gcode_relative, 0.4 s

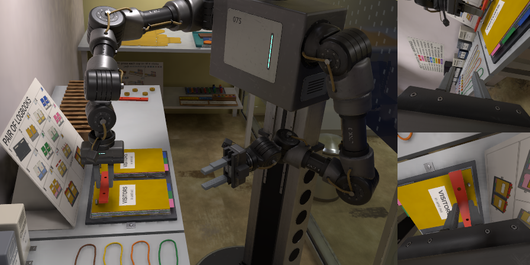R 570 -81 925, 0 1 -100, 86 -51 0, 23. L 366 113 969, 99 -6 -10, -10 1 -100, 40. Base. Camera 1024 861 1616, -57 -68 -46, -78 62 5

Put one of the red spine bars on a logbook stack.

T1 G91 G1 X7.4 Y-4.8 Z-1.7 A-0.5 B0.2 C0.0 S12.1
